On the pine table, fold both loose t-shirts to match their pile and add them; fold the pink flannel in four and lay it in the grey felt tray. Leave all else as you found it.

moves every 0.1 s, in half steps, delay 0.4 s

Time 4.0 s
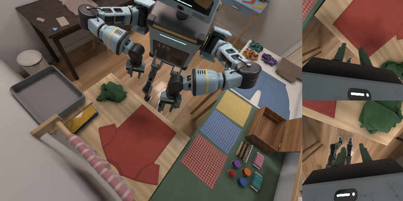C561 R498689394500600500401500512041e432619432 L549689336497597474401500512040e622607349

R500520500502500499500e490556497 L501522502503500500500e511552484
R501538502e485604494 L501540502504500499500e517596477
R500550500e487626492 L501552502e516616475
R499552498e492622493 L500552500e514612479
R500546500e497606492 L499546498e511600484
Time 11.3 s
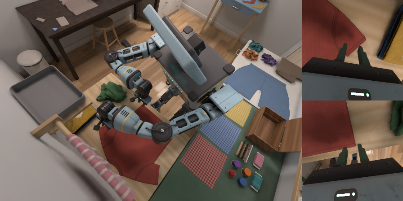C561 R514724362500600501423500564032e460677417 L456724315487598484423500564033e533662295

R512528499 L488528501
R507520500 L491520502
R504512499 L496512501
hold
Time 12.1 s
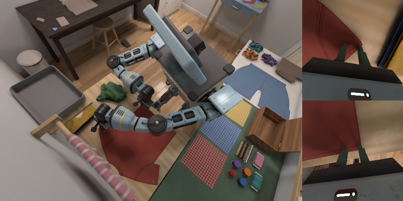C561 R518734361500600501423500564032e463684415 L450735316487598484423500564033e531667305

R500504500 L499502498
R500508500 L498506497
R502510499 L498510494
R502512499 L500512493500500500497
R500512500 L498512494
R500510500 L500514493
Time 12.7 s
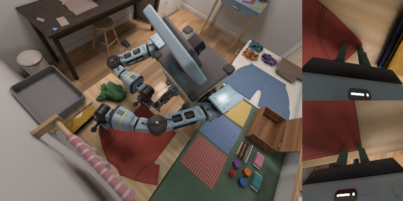C561 R518735361500600500423500564032e463684416 L450735315487598484423500564033e531668305

hold
hold
R500510500500500500500
hold
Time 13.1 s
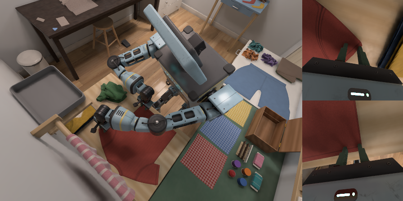C561 R518736361500600500423500564031e464685416 L450736315487598484423500564031e530668305

hold
R500508500 L499510496
R500506500500502500495 L500508497500500500496
hold
R500506500500500500494 L500508497500500500493
R502506499 L502508496
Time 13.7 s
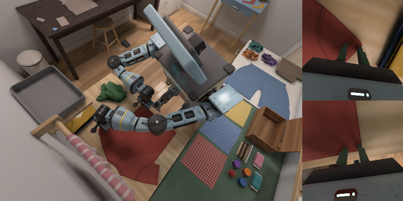C561 R518736361500600500423500564031e464685416 L450736315487598484423500564031e530668305

R503506498503500500494 L504508495500500500495
R506506495 L507508492
R505506494500500500495 L507508492499500498494
R506506495 L507508492
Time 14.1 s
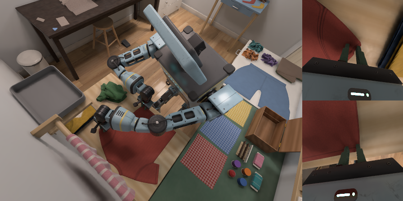C561 R518736361500600499423501564021e464685416 L450736314487598484423500564021e531668304

R506506495500500500497 L507508492500500500497
R506506495 L508508491
R506506495500500500495 L507508492500500500495
hold
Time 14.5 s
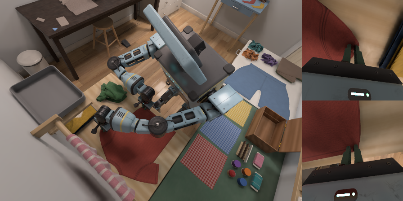C561 R519736360500600500424500564011e464685414 L451736314487598484424500564011e531668303

L502508496
R502506499
hold
hold
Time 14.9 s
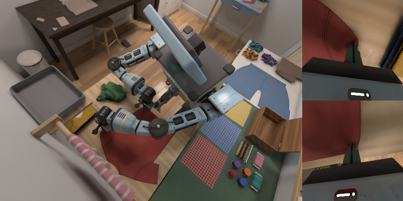C561 R520736359500600500423500564003e465686412 L452736313486598484424499565002e532668300

R503498498 L505492494
R503492498 L510474490
R505484496 L513456488
R505478496 L513446488
R505478496 L515446486
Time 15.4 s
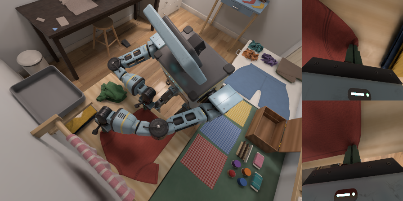C561 R521736359500600500423500564003e465686412 L453735312486598484424500565002e533668299

R506480495 L519450483
R508482494503500500500e500482477 L526454478501500502500
R510484493505500504500e502474466 L528456474502500503500
R512486489506500508500e506470455 L536460468506500505500
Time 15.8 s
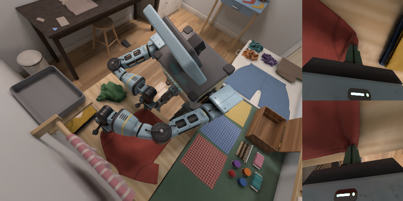C561 R522732358500600499423500564003e465684410 L456725309486598484424500565002e535662292

R513488488508500511500e510470447 L541462461509498508500
R514490489511500512500e513470445 L544470459511500512500
R514494489511500512500e519474445 L547482459511500512500
R513496488511500512500e522476446 L548492458512500513500
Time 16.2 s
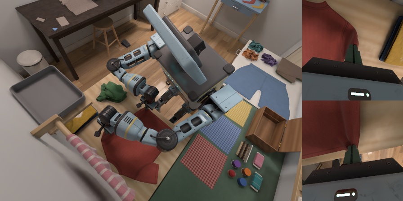C561 R524728356497600502424496564003e465679403 L462715304484598486424496564002e541657281

R513500488512500513500e524474446 L549500455514500515500
R515500486511500514500e529466443 L550506454514500515500
R516500485511500514500e531458441 L550504454515500516500
R516502488512500513500e535460443 L549508455515500516500
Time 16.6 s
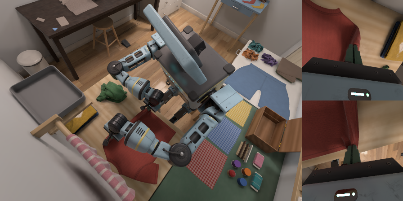C561 R527727354488599510424484564003e469673391 L473710296475597494424484563002e555657265

R514504489512500513500e537460447 L546508458515500516500
R513506490512500513500e538466451 L541514464513500518500
R511508492512500513500e540478457 L537522467513500518500
R510508490512500513500e541486461 L534528469515500516500
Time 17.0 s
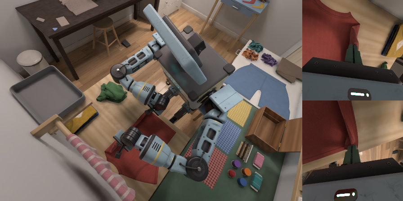C561 R530727351478596519427471562002e476665379 L484711286463593504427468561002e574661254

R508510491511500514500e539490465 L531534471515500516500
R508510494508500511500e532496473 L526532478512500513500
R506508495506500508500 L519524483508500511500
R502504499504500505500 L510512490
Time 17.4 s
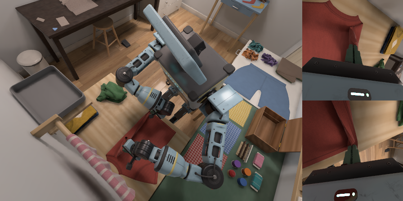C561 R533729349468591528431458558002e485660370 L492715279452586513432453557002e592665249

R500502500
hold
hold
L500502500
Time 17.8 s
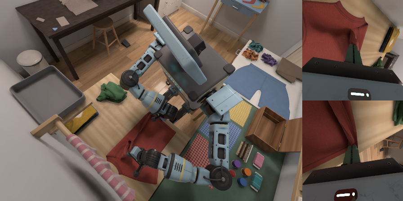C561 R534730348462587532434450556002e490659366 L497721275445581519436444554002e601668248

hold
hold
hold
hold
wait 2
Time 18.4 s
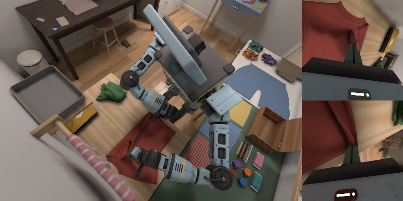C561 R534730348462587532434450556002e490659366 L497721275445581519436445554002e601668248

Re500512503
Re498528507
Re494534509
Re497538510 L500502500503500500500
R502502499502500503500e504532505 L503508498504500502500
R502506499504500505500e512524499 L506518495506502505500
R503508498505498506500e515516493 L510530493509502506500
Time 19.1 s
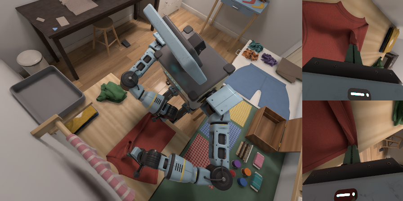C561 R534730348462587532434450556002e489664367 L497721275445581519436445554002e601668248

R505508496505498506500 L510534490511502504500
R503508498505500506500 L510534490512504506500
R503508498505500506500e514518495 L510532490510504507500
R503506498506500505500e513522498 L508528494509502506500
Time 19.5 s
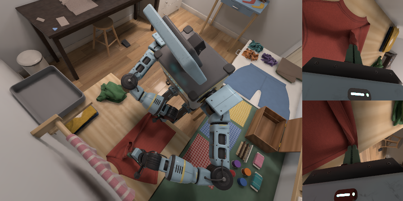C561 R534731347460585534435447555002e491670367 L498725275443579523438440552002e604670248

R502504499e510514497 L506520495505502504500
R500502500501500502500e504504499 L502510496
hold
L500500500
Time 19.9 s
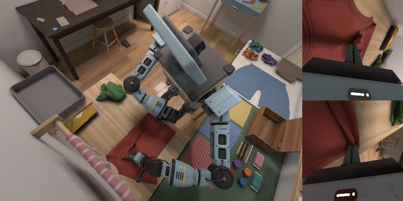C561 R535733347456582537437442552002e494673366 L500732273441574531442434548002e607674249

hold
hold
hold
hold
hold
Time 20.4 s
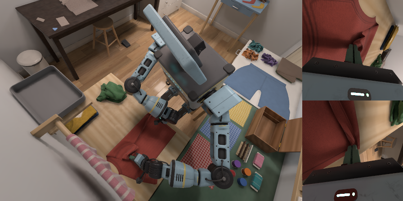C561 R535733347455581538438442552002e495673366 L500733272440574531443433548002e607675249

R498498501500500500510 L498498501500500500510
R497498502500500500514 L495496504502500499514
R494496505e496492501 L495496506
R492496506500500500507e493480498 L494496505500500500508
R492494506e493478498 L494494505
R494494505500500500508e493478498 L495494506500500500508
R496494505e496478498 L495492506
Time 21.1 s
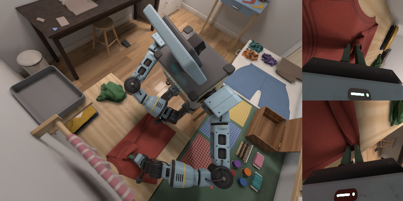C561 R534733347455581537438442552016e494673366 L500732273441574532443433548016e607674249

R498494504e498480497 L495494504
R500494500e499488498 L499492498
R502494499499500498500e497494500 L505494496
R507492492496502495500 L510492493
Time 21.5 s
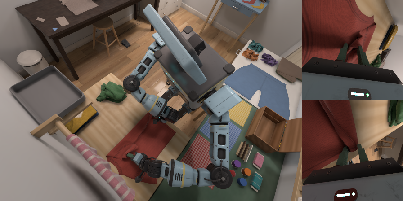C561 R533732348455581537438441552032e493668365 L499731274441574532443433548032e606674249

R512492489495502494503 L513494490500500500503
R515492486493500490500 L516492485
R519492485490498490500 L521492481
R519490483490500490500 L523492480
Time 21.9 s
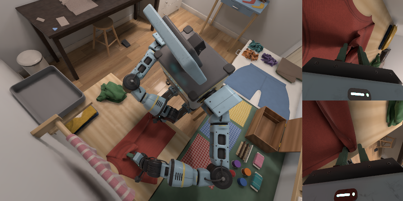C561 R533730348456582537437442552032e492666365 L499730274441574532443433548032e606674249

R521490481490500487500 L524492479
R523490480489500486500e497484500 L526490478499500498500
R525488481488500487500e499482498 L527488477495500496500
R527484477486500485500e497486500 L529484475488500491500
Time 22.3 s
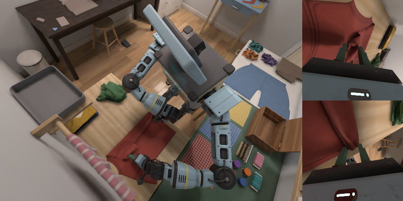C561 R537729345461587532434450556035e492665365 L503728270440574532443433548035e611672248

R529482475487500482500e497486500 L534484472483498485500
R529480475485500481500e494484502 L534482469480498480500
R531480474484500482500 L534480469475498477500
R529480473484500482500 L533480470473498475500
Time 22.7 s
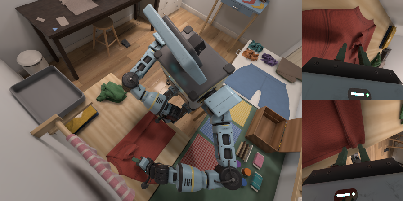C561 R542726341471592524429462559035e491662365 L508726266442576530441436549035e616669248

R527482477485500484500 L532482473475498477500
R523484480488500487500 L527484477477498480500
R519488483492500489500 L521488481481498485500
R510492490495500494500 L512494489490498490500
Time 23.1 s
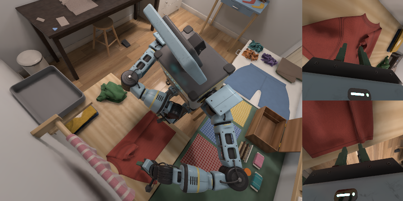C561 R548722335483598514425478563035e490660366 L516721259454588515432454557035e617663247

R503498498498500497500 L503498498496500495500
L500500500
R500500500
L497500502500500500492
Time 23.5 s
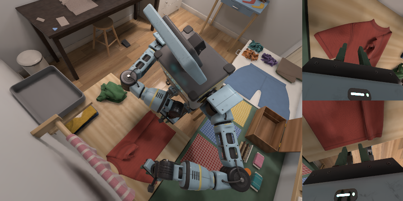C561 R553718331493600506424491564035e490660366 L521718255466594501426473562035e616661247

L484502512502500499500
L469504526503500498486
L455504537505502496500
L446504544505502496493e434504502
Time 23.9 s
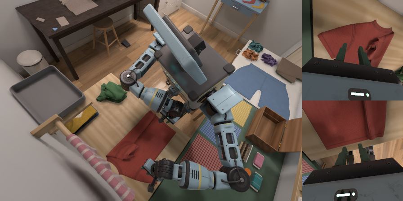C561 R553718331494600505424492564035e489660366 L522718254467595500426474562035e615661247

L439506549505502496500
L436506551505502496495
L437508553506502495500
L439508549505502496493
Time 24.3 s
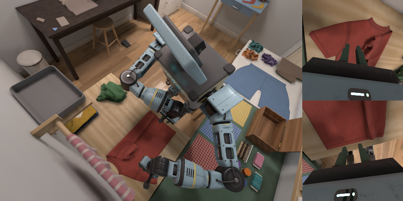C561 R553718331494600506424492564035e490661366 L514719260469595503426474562014e604663247

L447508543503502498500
L458510537502500499500
L466518531
L469524526500500500500
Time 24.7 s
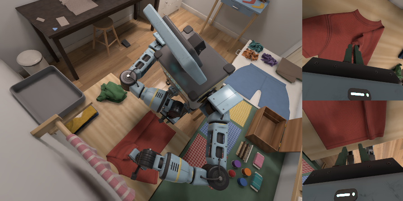C561 R553718331494600506424491564035e490661366 L500721271473596507426474562000e588665250

L473530523
L477536520
L484534515
L490526510
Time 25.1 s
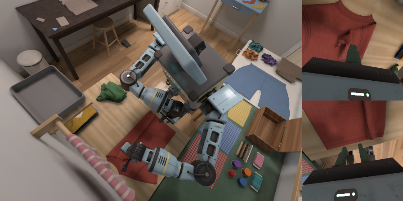C561 R553718331494600506424491564035e490661366 L491724278474596508426474562000e578667253

L498520501
L506516495
L512510489
L515506486
